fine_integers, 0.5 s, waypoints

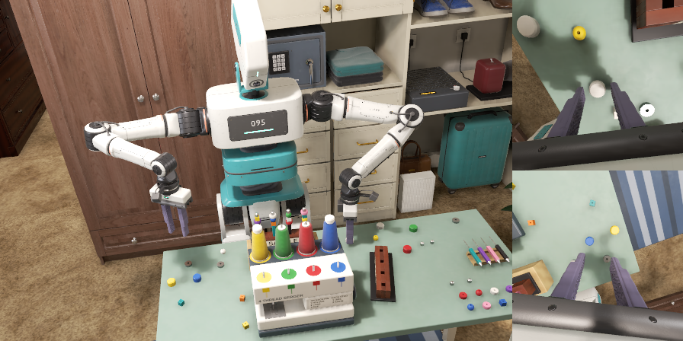R 336 -312 232, 0 0 -100, -50 -86 0, 44. L 250 296 27, 0 0 -100, 96 -26 0, 46. Base. Camera 1663 -105 1270, -84 5 -54, 11 99 -9
33556,-31245,23203,30326,-8199,38,4407,25050,29590,2668,24978,19052,73,4558,0,0,0

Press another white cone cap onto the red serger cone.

33561,-31247,23176,30327,-8199,34,4407,25028,29605,1537,24971,19050,73,4558,5,-2,0
